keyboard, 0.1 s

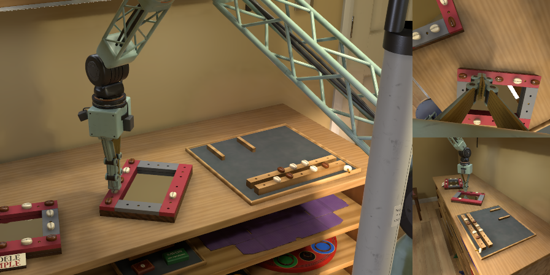R -252 836 1453, 0 100 0, 20 0 98, 0. Camera 1681, 0 43 90, 100 -1 0

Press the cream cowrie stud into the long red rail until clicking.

> f2
